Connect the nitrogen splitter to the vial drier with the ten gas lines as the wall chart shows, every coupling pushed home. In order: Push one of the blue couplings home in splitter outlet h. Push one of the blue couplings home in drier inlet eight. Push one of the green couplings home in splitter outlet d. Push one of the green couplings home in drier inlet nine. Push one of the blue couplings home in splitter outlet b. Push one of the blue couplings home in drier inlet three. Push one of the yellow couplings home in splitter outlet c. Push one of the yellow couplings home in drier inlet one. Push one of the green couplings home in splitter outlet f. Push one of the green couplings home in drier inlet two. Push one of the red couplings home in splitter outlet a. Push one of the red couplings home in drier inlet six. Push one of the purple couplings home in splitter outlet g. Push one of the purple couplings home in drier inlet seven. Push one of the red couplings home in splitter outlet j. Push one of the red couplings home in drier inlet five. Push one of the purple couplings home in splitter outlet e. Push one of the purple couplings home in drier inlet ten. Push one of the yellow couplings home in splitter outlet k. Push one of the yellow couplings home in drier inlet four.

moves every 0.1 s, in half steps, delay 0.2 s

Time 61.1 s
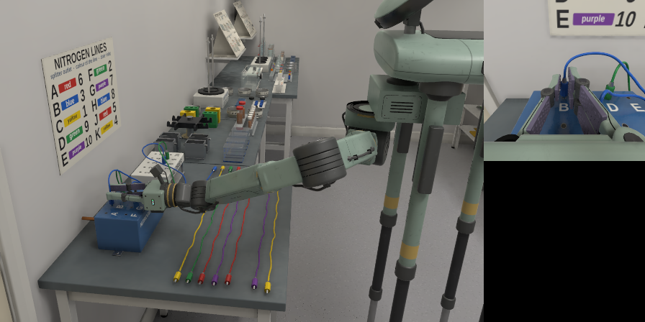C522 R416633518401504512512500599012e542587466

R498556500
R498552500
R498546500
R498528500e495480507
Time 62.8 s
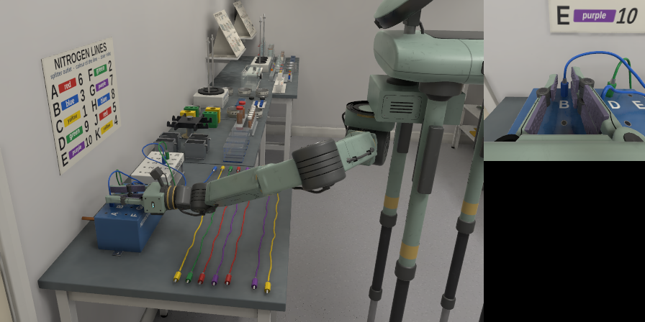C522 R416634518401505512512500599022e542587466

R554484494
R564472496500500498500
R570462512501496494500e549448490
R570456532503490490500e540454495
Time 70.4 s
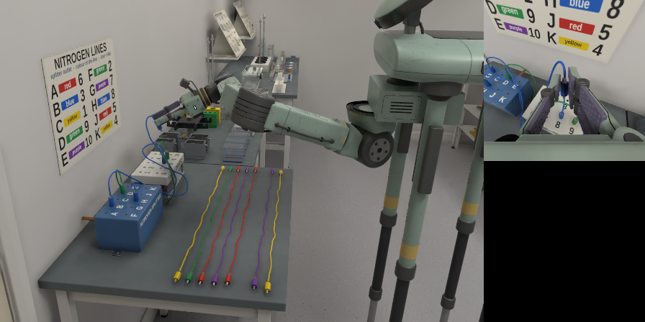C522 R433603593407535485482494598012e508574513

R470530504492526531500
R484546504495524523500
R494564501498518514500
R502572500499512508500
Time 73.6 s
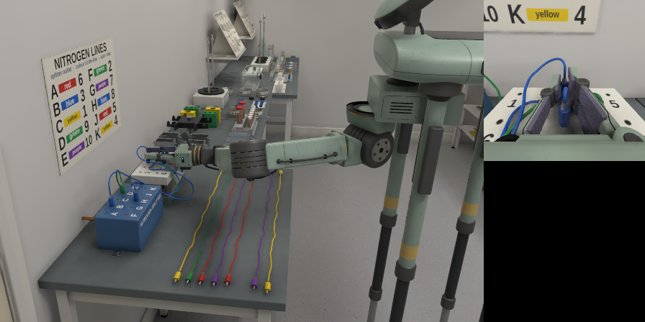C522 R426634595401505513513499599013e507600505

R500500502
hold
hold
hold
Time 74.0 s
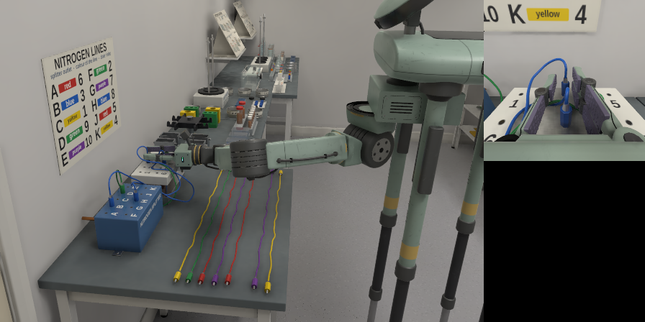C522 R426634595401506512512500599026e507599505

hold
R506498499
R512492499
R514478498
R512462499
R510444499
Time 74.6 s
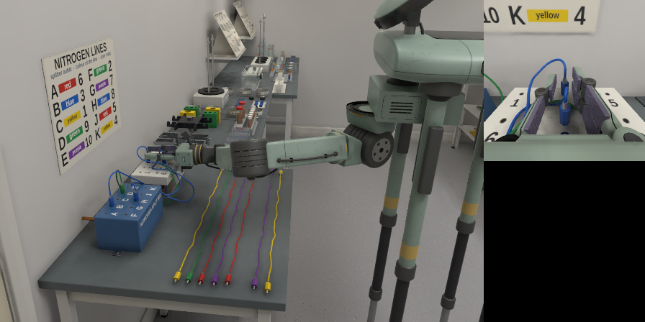C522 R427633595401506512512500599026e507598504

R506434499e508450497
R504454502e505448505
R500482500e503452510
Re502458514
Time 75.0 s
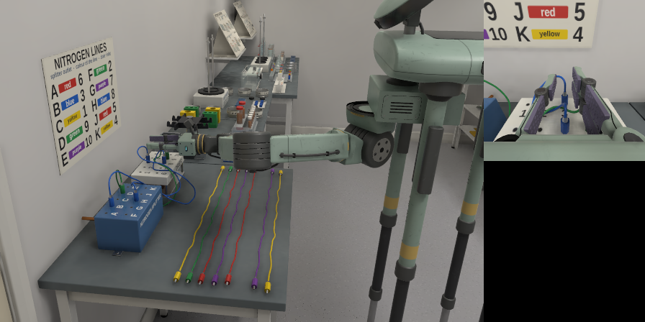C522 R429621594401505512513500599026e509589503

R506488499500500502496
R524458497
R539442487500502498500
R551448470500508496500e541474443
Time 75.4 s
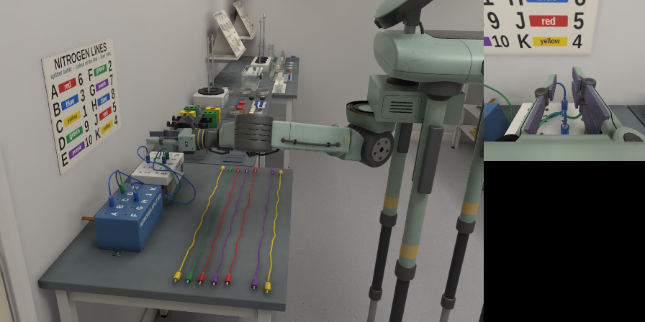C522 R430618594401505513513500599022e510581504

R552470447498516496500e561500406
R541494423497524494500e589504383
R534510401497532494500e621496371
R527520392497538492500e642504376
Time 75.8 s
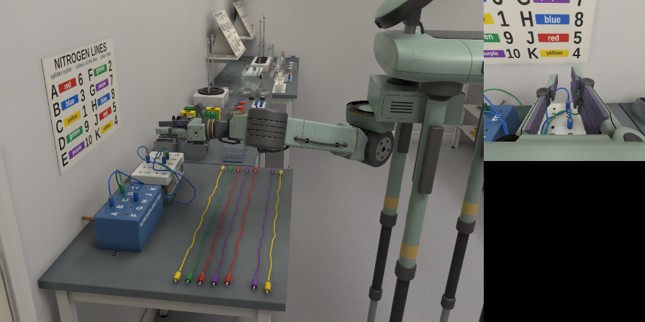C522 R441609586402508521521501598022e523578486

R524528384495540491500
R522530383495540491500
R524530380495540491500
R522530385493540489500
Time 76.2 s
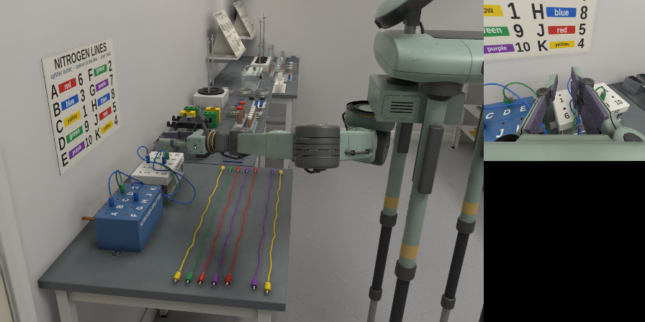C522 R446613563412514545546502589022e553580462

R521530389484538486500
R520528399476534485500
R517524407470530483500
R516522413464526482500
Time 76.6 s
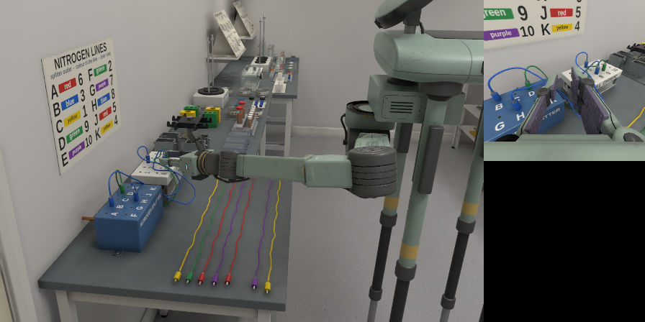C522 R451619540429526565568503573022e572584455

R514520418459526481500
R513520422457526481500e481446522
R512518418455526481500e476468517
R512520416455526481500e473486511
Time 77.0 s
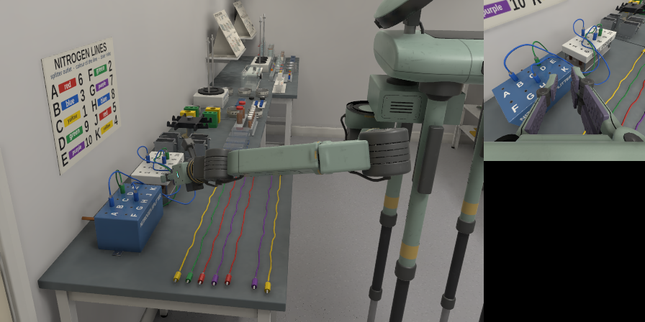C522 R454624522447551568582511556022e572572459

R514518418457526481500e469496508
R512520418457526481500e465504508
R512520416455524481500e463508509
R512520418456524483500e461508509
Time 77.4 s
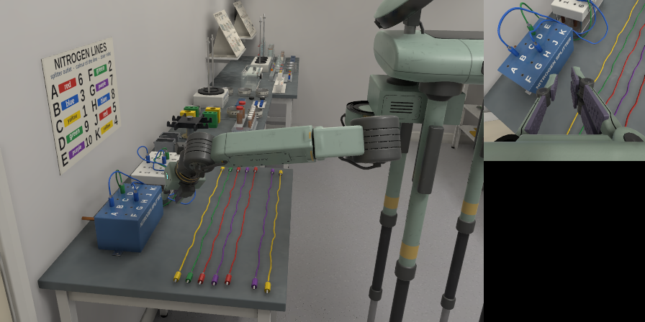C522 R458627504468576556593514535022e566571460

R513518420458526483500e459504511
R512518416455526481500e457502513
R513522420456526483500e461498515
R510530432460524485500e467504512
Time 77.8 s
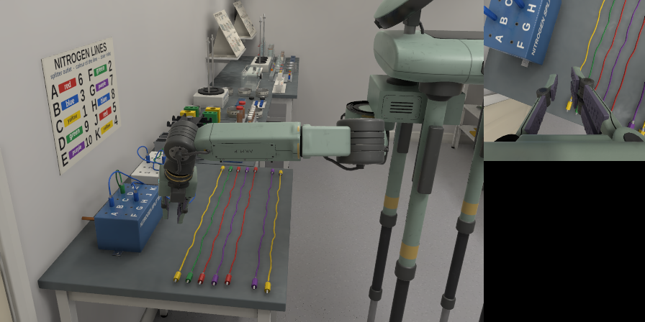C522 R461631487486593534599510513022e558572462

R508540447462520488500e475510507
R504554463467518494500e482514502
R500562480473516497500e488512501
R499558492480510498500
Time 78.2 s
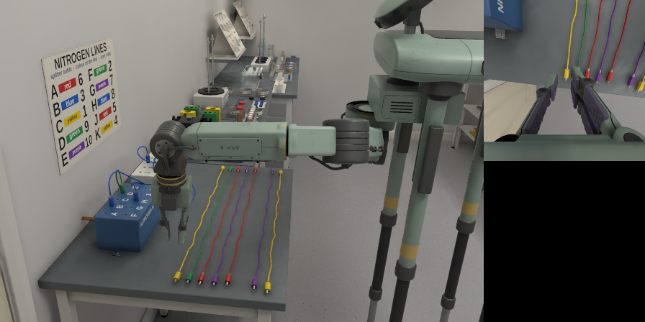C522 R463638473499600508600502495022e554574464

R498546498486506502500
R498524500492504501500
R500506500498502500500
hold
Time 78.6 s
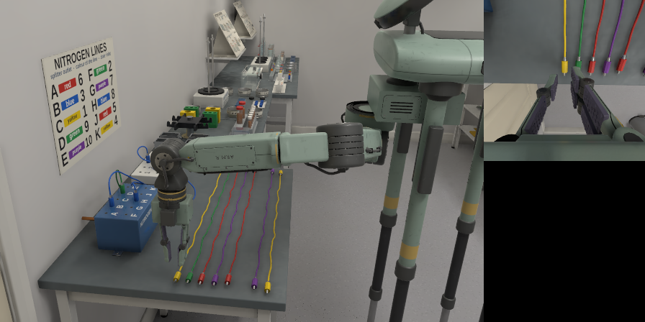C522 R463649472499600495599500488022e552576464

hold
R502528520500504500500
R505554538500510500500
R502558530
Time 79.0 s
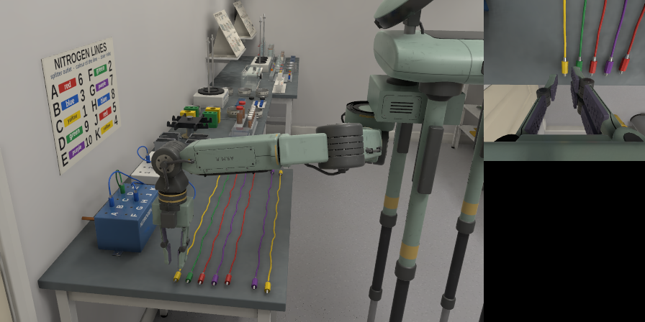C522 R463650472499600495599500487022e552576464

R501546512
R500528500
R500514500
hold
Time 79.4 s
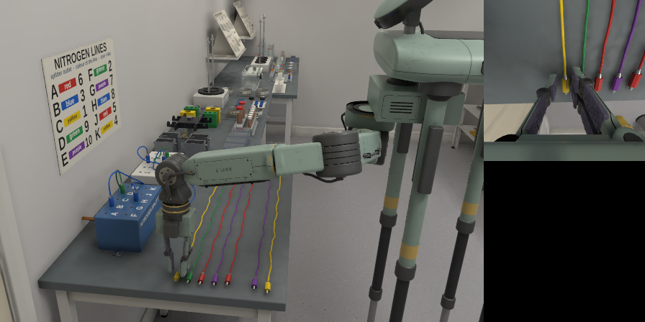C522 R464661477499600495599500483022e551581463

R500504500500500500478
hold
hold
hold
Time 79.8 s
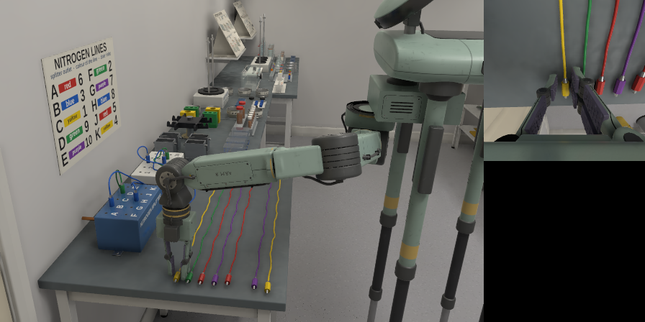C522 R464662477500600495599500483021e550581463

hold
hold
hold
hold
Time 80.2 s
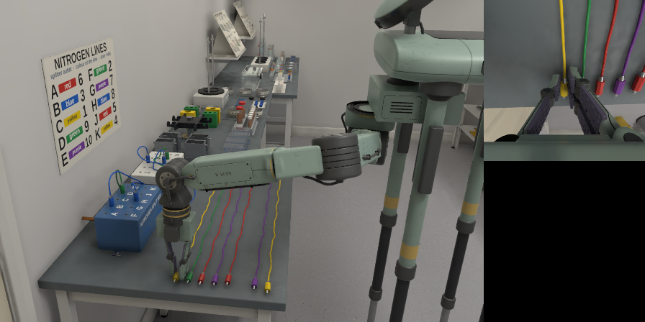C522 R464662477500600495599500483012e550581463

hold
hold
R498482500502498502500
R498458500504496502500
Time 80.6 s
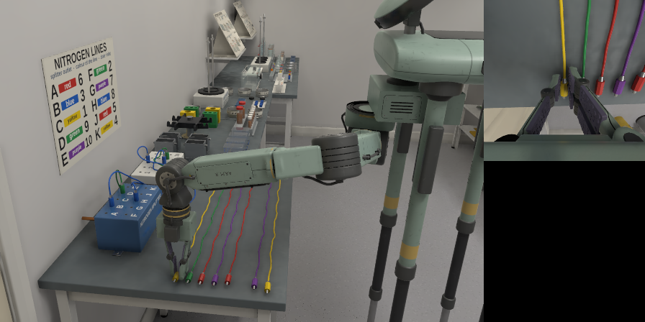C522 R464662477500600495599500483012e550581463

R496426500508490499500
R494404501512482499500
R490386503518476500500
R491382507522472501500
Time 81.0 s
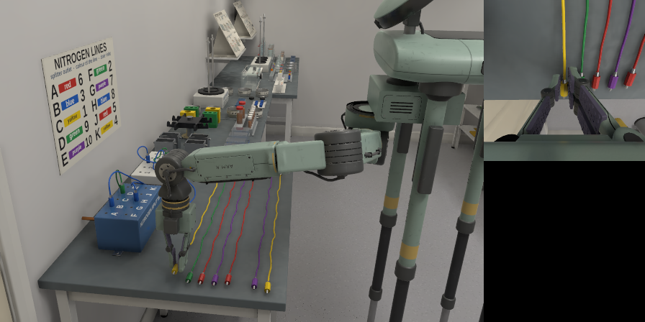C522 R463651477499600499599501489012e552576464

R486392518529472505500
R481412528533474508500
R479440541538474512500
R476458553540474517500
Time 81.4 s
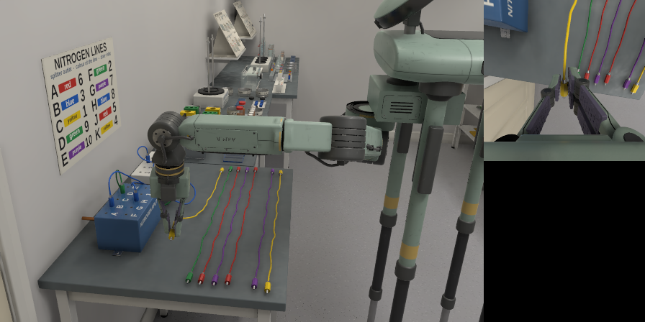C522 R460627480496599517600503509012e553572465

R473466560543476521500
R471468562545476523500e531534476
R471470562547476523500
R471470562545476523500
